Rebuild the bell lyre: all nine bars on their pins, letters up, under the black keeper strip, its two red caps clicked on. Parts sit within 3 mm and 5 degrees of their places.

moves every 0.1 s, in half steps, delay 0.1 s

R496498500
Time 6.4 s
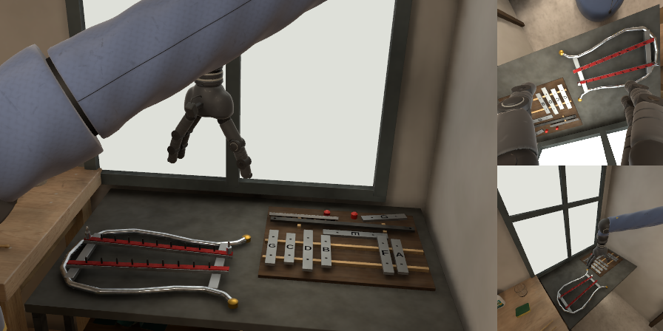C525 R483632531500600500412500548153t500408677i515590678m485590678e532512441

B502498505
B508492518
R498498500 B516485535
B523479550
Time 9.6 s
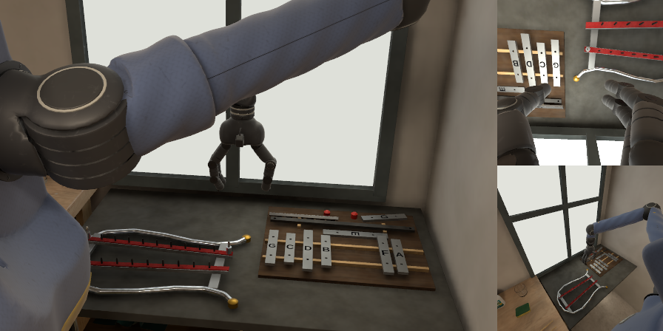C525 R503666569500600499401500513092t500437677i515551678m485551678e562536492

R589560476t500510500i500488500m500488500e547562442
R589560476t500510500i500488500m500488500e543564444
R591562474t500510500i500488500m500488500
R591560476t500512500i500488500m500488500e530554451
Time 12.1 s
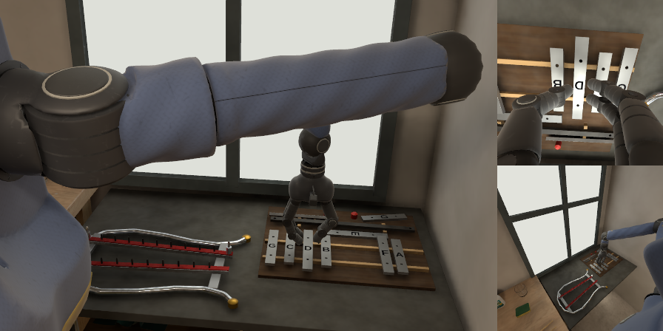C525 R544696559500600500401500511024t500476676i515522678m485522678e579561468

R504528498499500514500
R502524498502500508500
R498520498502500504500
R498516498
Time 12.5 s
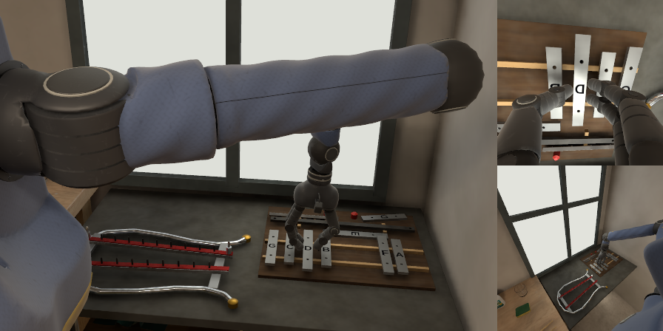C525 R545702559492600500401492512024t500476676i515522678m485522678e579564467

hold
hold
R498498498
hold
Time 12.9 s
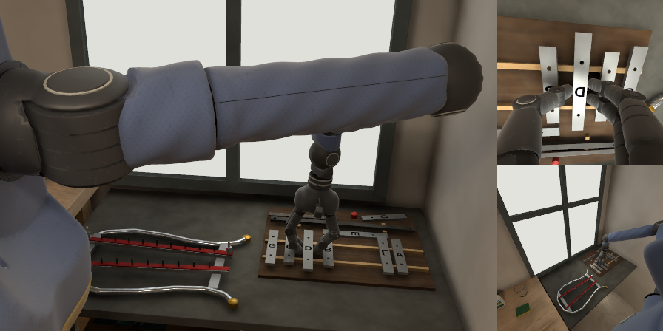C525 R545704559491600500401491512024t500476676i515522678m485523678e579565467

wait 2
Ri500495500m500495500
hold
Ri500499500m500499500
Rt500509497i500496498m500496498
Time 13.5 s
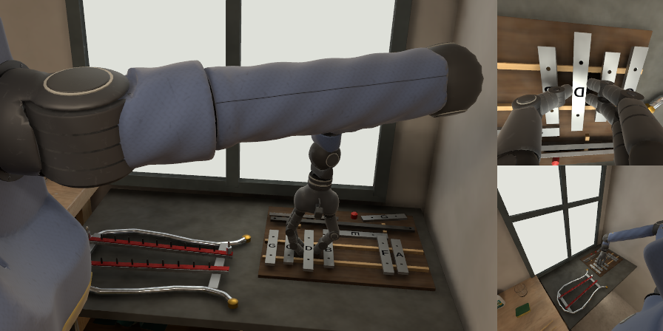C525 R544704559491600500401491512023t500475677i515520678m485520678e579566467

Rt500518494i500490496m500490496
Rt500524490i500484494m500484494
R498484498t500522491i500484494m500484494
R496466498i500482493m500482493
R480444497t500521491e500476496
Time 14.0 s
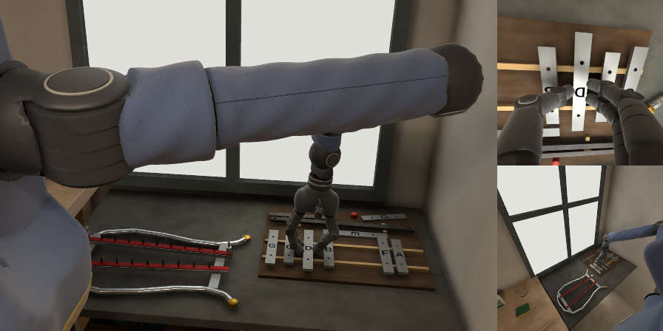C525 R545704559491600500401491512019t500479676i515520678m485520678e579565467

R456426496
R426430495
R400454494
R384480493e484494541
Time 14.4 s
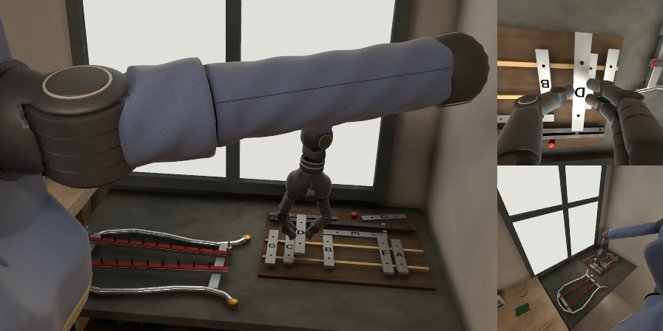C525 R536691558491600501401491512019t500479676i515520678m485520678e580560465

R378492493e480494551
R378496491e475496557
R378496489
R378496491
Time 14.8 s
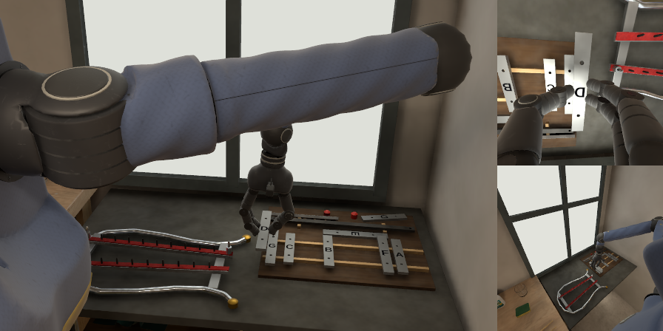C525 R512689557492600501401492512019t500479676i515520678m485520678e575558476

R378496491e467504565
R380498491e461498570
R378498491e455504574
R378496491e451504576
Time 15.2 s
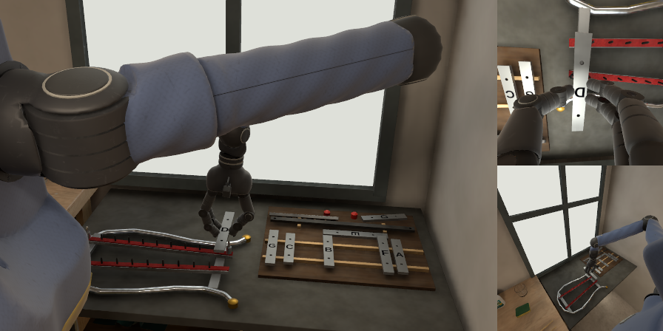C525 R487689555492600501401492512019t500479676i515520678m485520678e568558490

R378496491e444506578
R380494491e440506577
R380498489e436510577
R380496491e430510577
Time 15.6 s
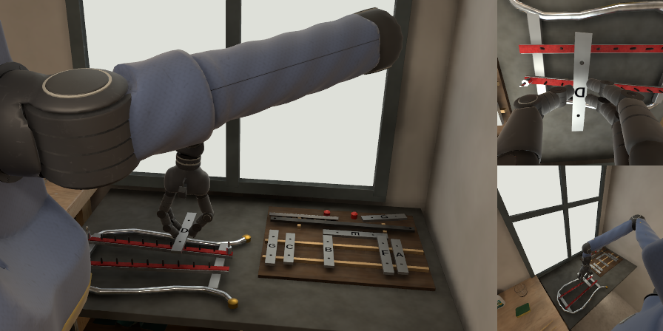C525 R462689553492600500401492512019t500479676i515520678m485520678e555559508

R378498491e422510579
R378498491e421512575
R382498491e417512570
R394506489e419518562
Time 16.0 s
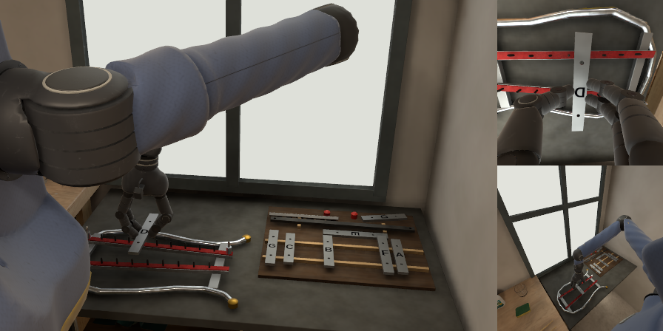C525 R436689552492600501401492512019t500479676i515520678m485520678e538560526

R410514494e430522551
R436524495e452526534
R466526494
R488520497
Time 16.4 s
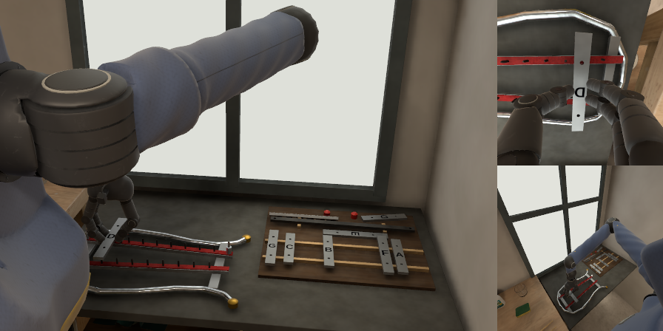C525 R418693550492600500401492512019t500479676i515520678m485520678e522563537

R496510498502498500500
hold
hold
hold
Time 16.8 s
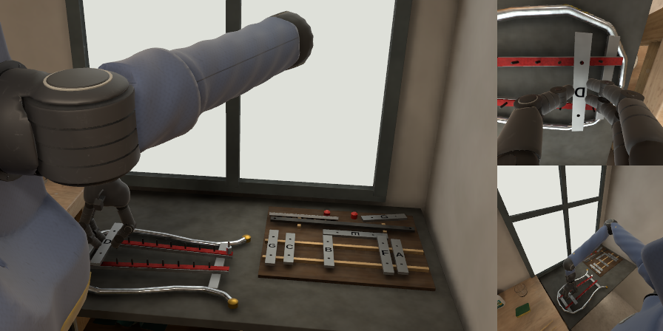C525 R416696550492600501401492511019t500479676i515520678m485520678e520566539

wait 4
R498498498
hold
hold
hold
R498500498
R500504500
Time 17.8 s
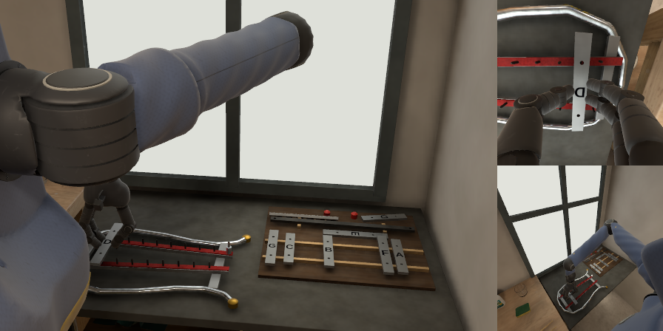C525 R416696550492600501401492511019t500479676i515520678m485520678e521566539

R500508500
R500508500
R498508498500500498500
R498506498
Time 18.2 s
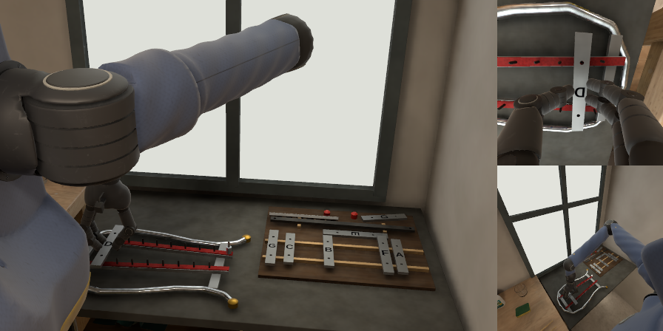C525 R417698551492600501401492511019t500479676i515520678m485520678e521567539

R498508498
R498508498
R498508498
R498508500
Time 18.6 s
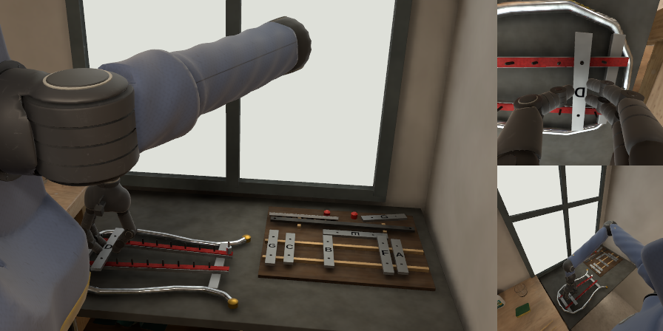C525 R417700550493600501401493511019t500479676i515520678m485520678e520569539

R498506500
R498502498
hold
hold
hold
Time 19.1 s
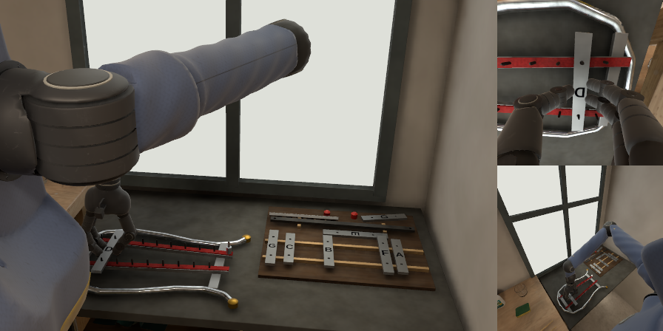C525 R417701550493600501401492511019t500479676i515520677m485520678e520570539

Rt500511496i500491497m500491497
Rt500499500i500499500m500499500
Rt500498500i500501500m500501500
Rt500498500i500503500m500503500
Rt500498500
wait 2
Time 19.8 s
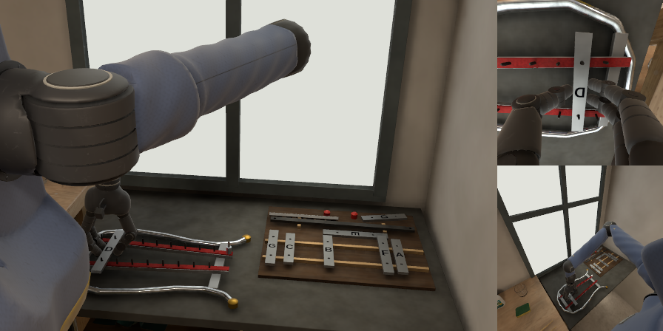C525 R417702550493600501401493511026t500475676i515523678m485523678e520570539

R498498498i500502500m500502500
R500488498t500499500
R506468498500496500500
R528454499502484500500e533464477
R564452501502466498500e556452460
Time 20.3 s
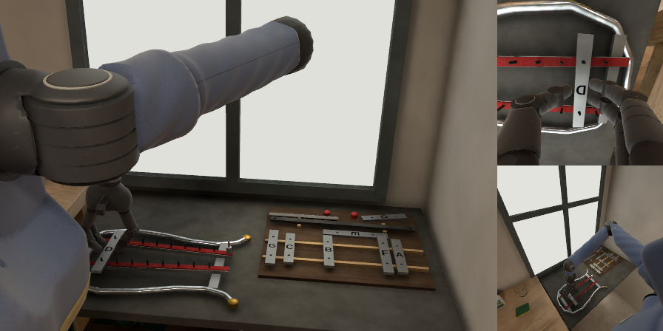C525 R418698550492600501401492509029t500474676i515525678m485525678e521568538

R596462500502452498500e583456440
R612478501504444498500e591470428
R618492499504438498500e592480422
R620498501504436496500e581482424
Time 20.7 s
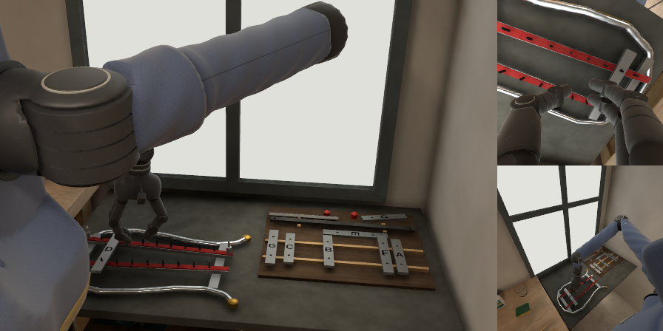C525 R439692551493600501404493473029t500474676i515525678m485525678e536559527

R620496503504436496500e580482419
R620496501504438496500e572486419
R620498499504438496500e568488417
R620496501504436496500e568508413
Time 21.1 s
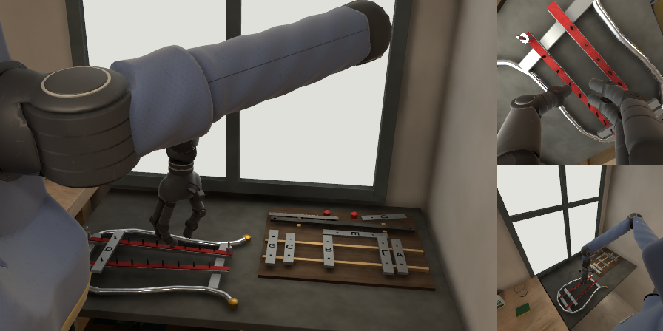C525 R464692552494600501426496433029t500474676i515525678m485525678e553555510

R620498501502436496500e572524407
R620496501502438496500
R620498501504438496500
R620498501504436496500e550520412
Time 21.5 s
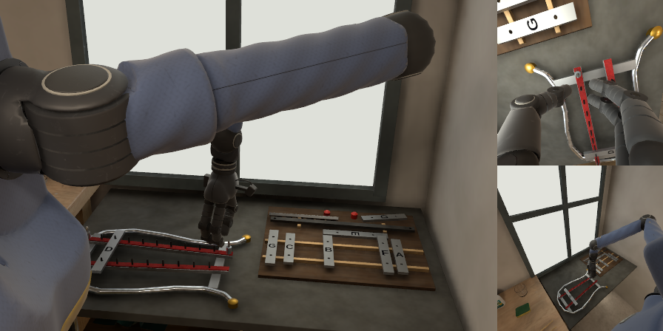C525 R490691552495600500463498407029t500474676i515525678m485525678e567557492

R620496499502436496500e544522418
R620496499502436496500
R620496503504436496500
R618498501502438496500
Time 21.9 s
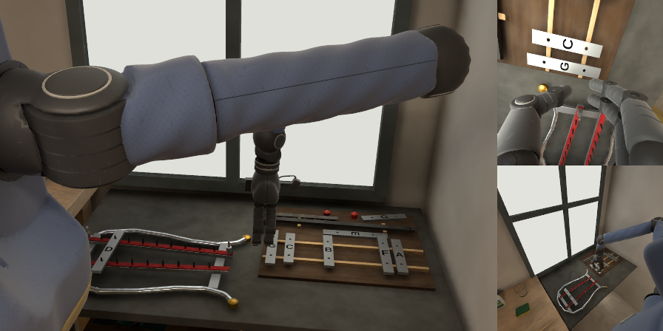C525 R516692552496600500509501400029t500474676i515525678m485525678e576560474

R618496501502438496500e518496451
R618496501502438496500e516502455
R618496501502438496500e516518455
R620496499502436496500
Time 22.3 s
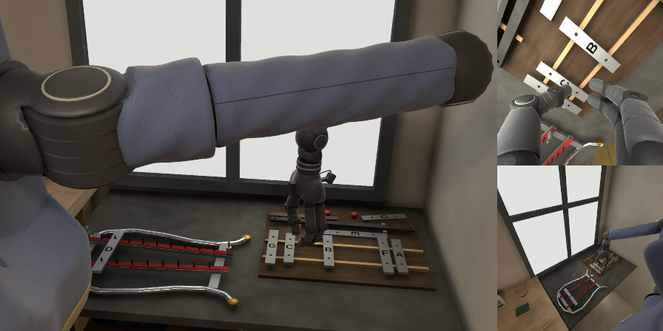C525 R542692553497600500552502414029t500474676i515525678m485525678e581560463

R622496499502436496500
R620494501502436496500
R618496501502438494500e502498490
R616496501502438496500e500496498
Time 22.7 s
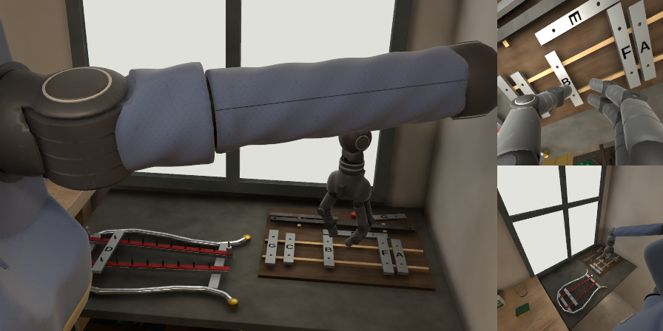C525 R568692553498600500585502447029t500474676i515525678m485525678e583562455

R608502501500442496500e498496508
R592510500500450496500e495498516
R564516503500464496500e495504520
R534520502500480496500
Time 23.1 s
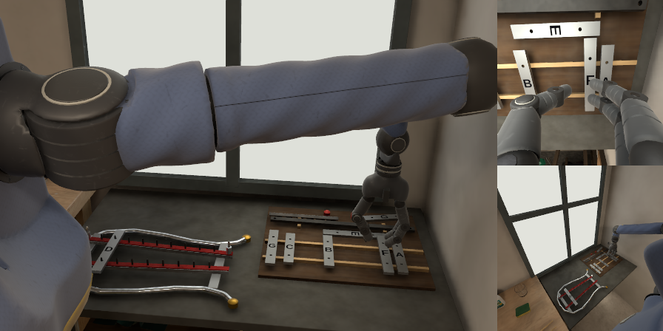C525 R590693554499600500598501483029t500474676i515525678m485525678e583561455

R514518497500492498500
R502508498502498498500
hold
R496496498
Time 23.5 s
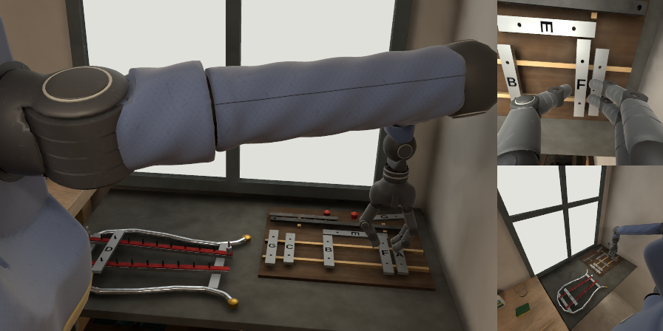C525 R593697554500600500599500489029t500474676i515525678m485525678e583562456

hold
hold
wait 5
R494506502498500494500t500501500i500499500m500499500
R492518506497500486500t500504499i500497499m500497499
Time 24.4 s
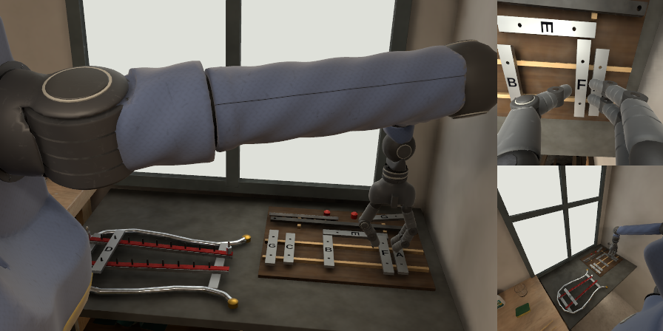C525 R593697554500600500599500489029t500474676i515525678m485525678e583562456

R492524506499500486500t500501500i500499500m500499500e493522528
R496520504500500492500t500499500e497526514
R498518498t500498501i500501501m500501501e498524510
R498512500500500498500
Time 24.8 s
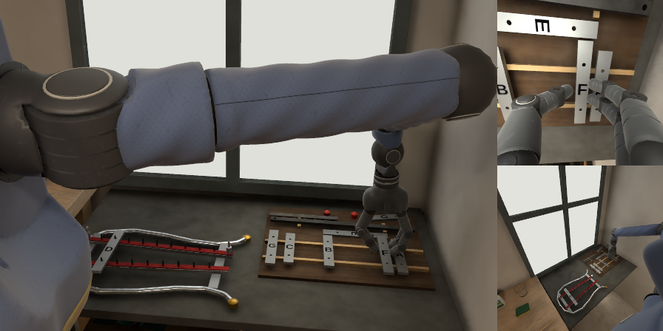C525 R593702555508600499599492489026t500475676i515524678m485524678e582565459

R498510498
Ri500503501m500503501
hold
Ri500501500
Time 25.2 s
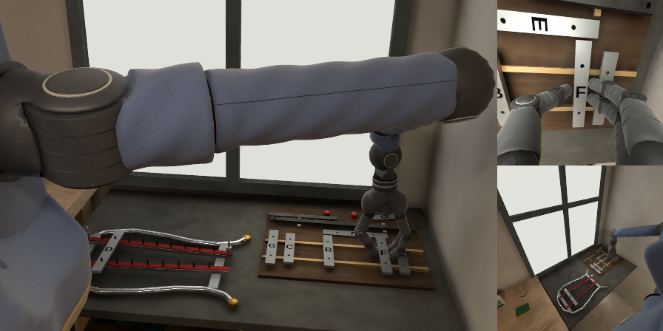C525 R593704555509600498599491489028t500474677i515524678m485524678e581566461

R496494496
hold
Rt500505500i500495500m500495500
hold
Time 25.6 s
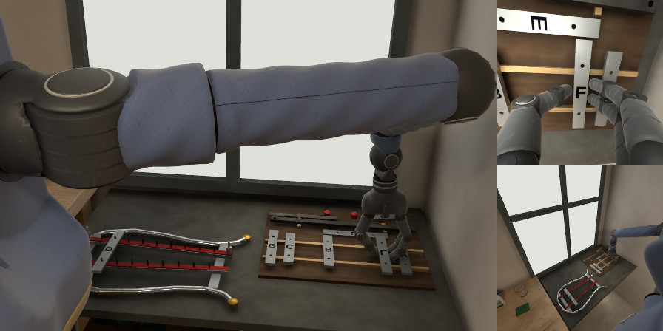C525 R592704555509600499599491489029t500474677i515525678m485525678e582566460

Rt500505500i500495500m500495500
Rt500501500i500499500m500499500
Rt500509497i500493498m500493498
Rt500517493i500487495m500487495
R498486498t500521490i500483493m500483493
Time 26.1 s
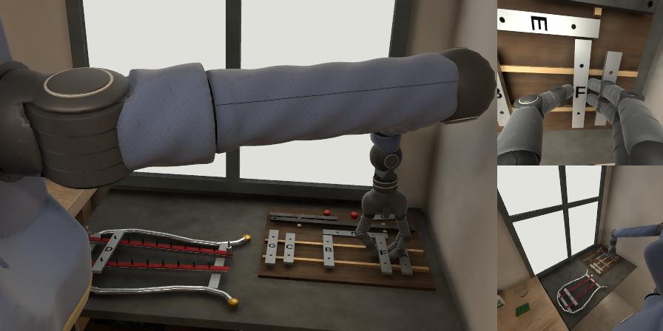C525 R592704555509600499599491489021t500478677i515521678m485521678e582566460

R496464498t500520491i500485494m500484494
R480440497t500520492i500484494m500484494
R456420498t500521492i500483494m500483494
R426426497t500521491m500482493
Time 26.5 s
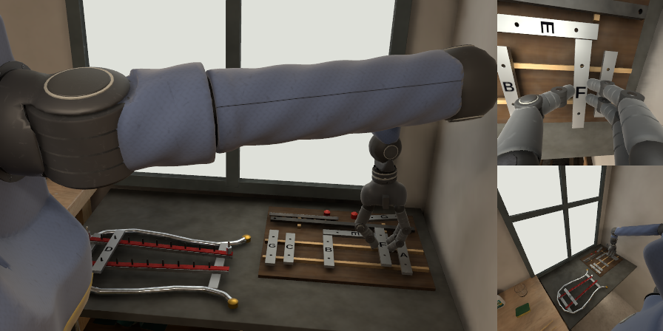C525 R590696555509600499599491489019t500479676i515521678m485521678e582564458

R398450495e498482504
R380478495e493488522
R374490494e491492530
R374496494
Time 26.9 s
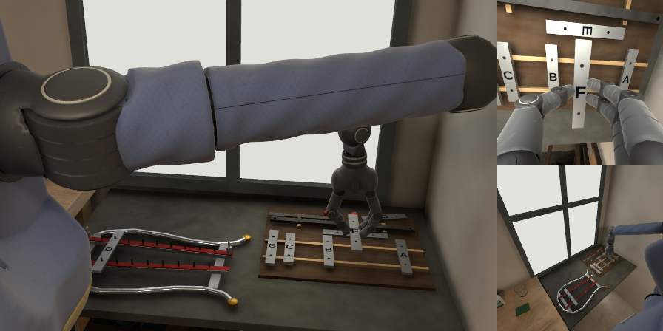C525 R572688554509600499599491489019t500479676i515521678m485521678e582560457

R376498494
R374498492t500520492m500483494
R372496492e482498551
R374496492e480494555
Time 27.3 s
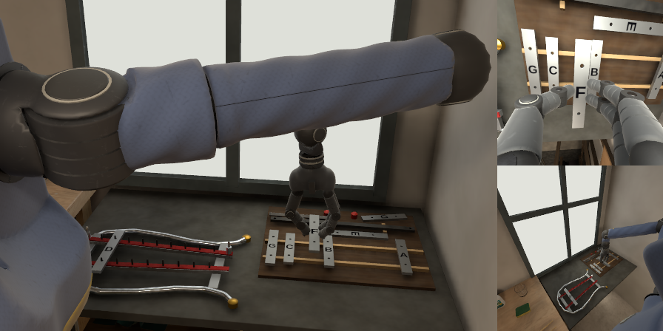C525 R546688553510600499599490489019t500479676i515521678m485521678e580560464

R374496494e475496561
R374498494e475498561
R374498494e471500565
R374498492e463500574
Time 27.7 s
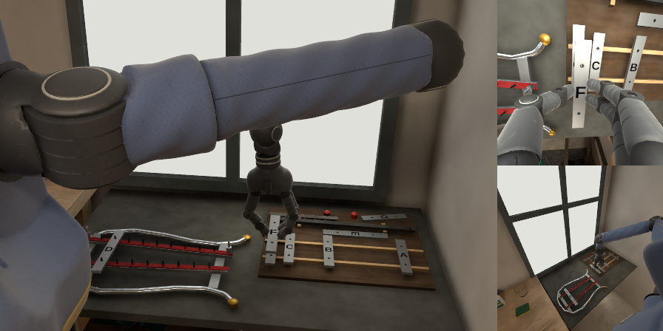C525 R517688552509600499599491489019t500479676i515521678m485521678e575558477

R374498492e461500574
R374496494e452498580
R374498492e450502580
R374496492e444502582
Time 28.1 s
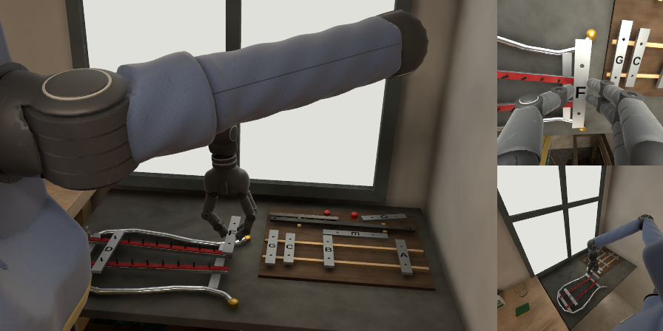C525 R491688551509600499599490489019t500479676i515521678m485521678e565557495

R376498492e436502583
R374498492
R374496494
R376498492
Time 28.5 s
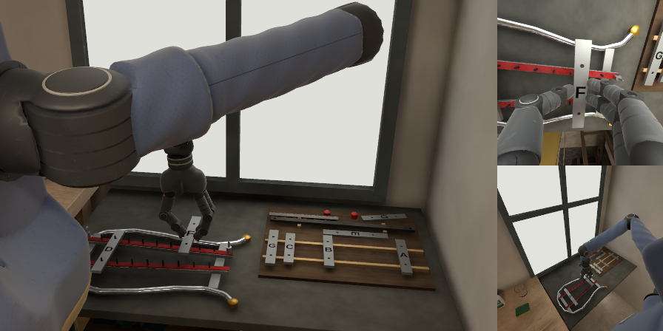C525 R465688550510600499599490489019t500479676i515521678m485521678e550557514

R378500493e415510576
R390510495e415494570
R410524494e417488560
R440532497e444500540
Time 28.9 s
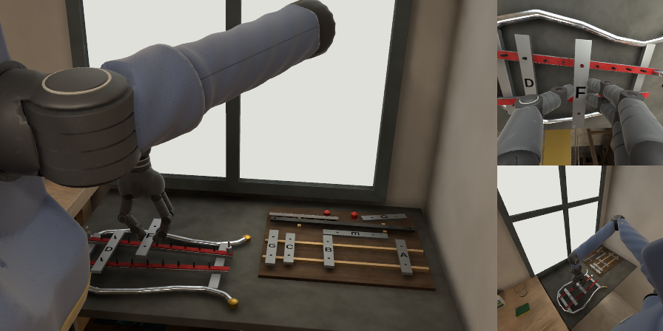C525 R444689549509600499599490489019t500479676i515521678m485521678e530558532

R470534497e473520519
R490524498e498520504
hold
R498500498
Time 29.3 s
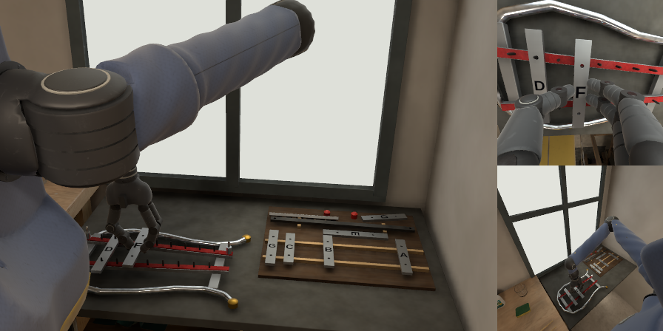C525 R436696548509600498599491489019t500479676i515521678m485521678e521560538

hold
hold
hold
hold
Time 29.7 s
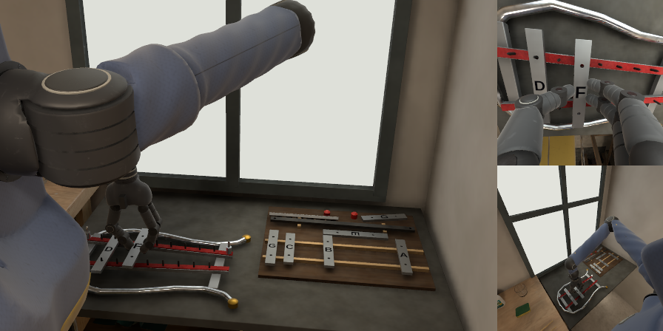C525 R435696548509600499599491489019t500479676i515521678m485521678e521560538

hold
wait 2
R500498498
hold
hold
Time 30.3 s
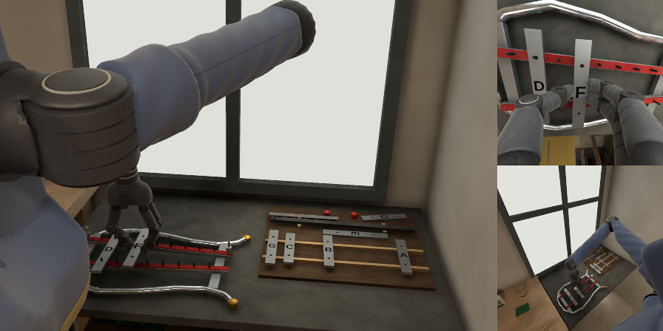C525 R436697548509600499599491489019t500479676i515521678m485521678e521560538

hold
R496498502
R496498506
R496500506
R498504502
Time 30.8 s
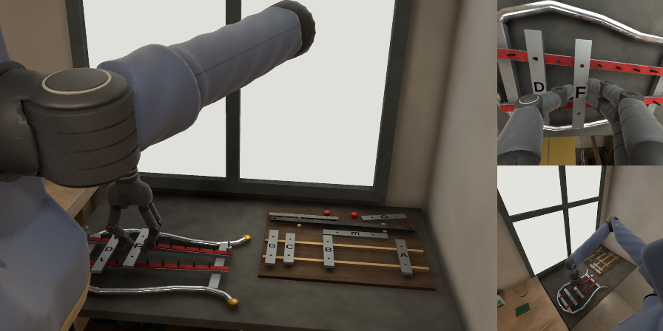C525 R436697549509600499599491489019t500479676i515521678m485521678e521560538

R498508498
R498508498
R498508498
R498506498
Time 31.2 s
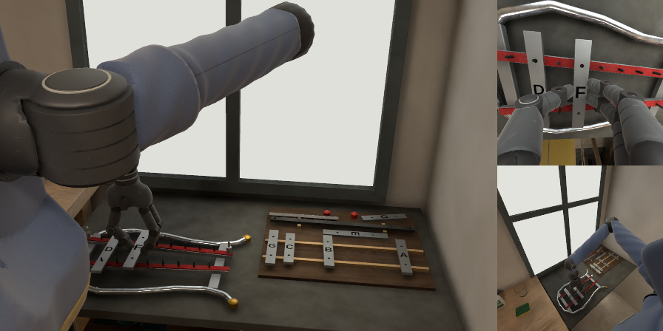C525 R435699550509600499599491489019t500479676i515521678m485521678e521561538

R498506498
R500508498
R500506498
hold
